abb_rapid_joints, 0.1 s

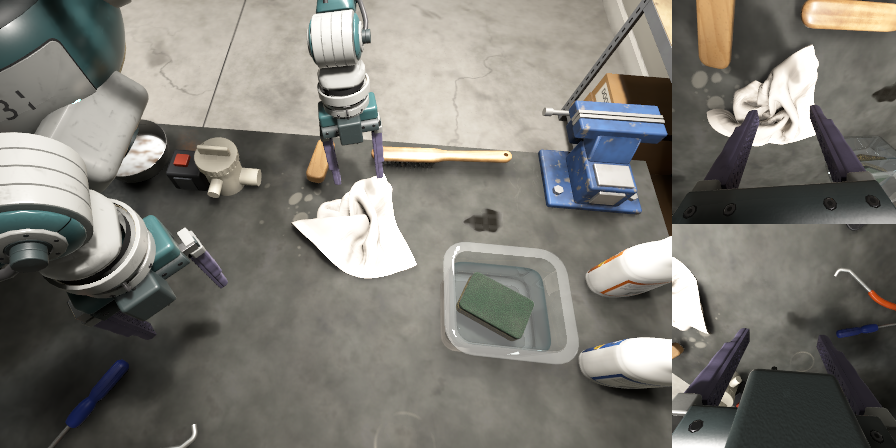R joints 90 6 -77 79 88 -103 73, 349 2 1003, 0 0 -100, 0 -100 0, 80. L joints 41 88 -60 127 67 -66 9, 284 318 883, 24 0 -97, 55 82 14, 60. Torso joints 558. Camera 539 72 1411, -35 27 -90, 63 78 -1
T_ROB_R: MoveAbsJ [90.2,5.5,-77.3,78.6,87.7,-102.5,72.9], vmax, fine, tool0;
T_ROB_R: g_MoveTo 80.0;
T_ROB_L: MoveAbsJ [41.1,88.0,-59.9,127.3,67.3,-65.6,9.1], vmax, fine, tool0;
T_ROB_L: g_MoveTo 59.7;
Set_torso [557.6];

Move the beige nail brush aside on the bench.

T_ROB_R: MoveAbsJ [90.2,5.5,-77.3,78.7,87.6,-102.5,73.0], vmax, fine, tool0;
T_ROB_L: MoveAbsJ [36.7,92.4,-63.2,131.2,68.9,-63.9,-0.6], vmax, fine, tool0;
